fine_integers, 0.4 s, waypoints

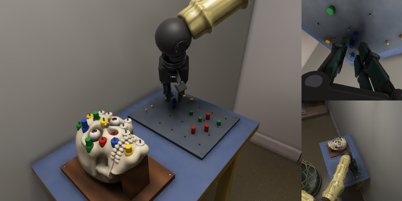R 704 -147 54, 31 -29 -91, 67 74 -1, 23. Camera 240 244 414, 71 -46 -54, -57 -82 -5
70355,-14652,5416,9716,25465,-2251,2300

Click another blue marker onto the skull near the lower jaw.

70475,-14884,3514,9735,25393,-2182,2300
